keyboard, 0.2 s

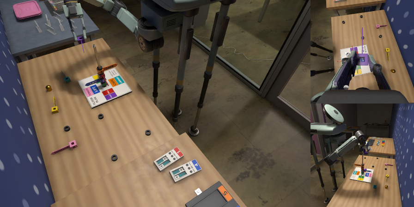R -379 589 954, 19 82 -54, -94 -1 -34, 31. Base. Camera 944, 0 76 65, 100 0 0

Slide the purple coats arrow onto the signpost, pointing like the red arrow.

> d28 r5 s2 q5 x8
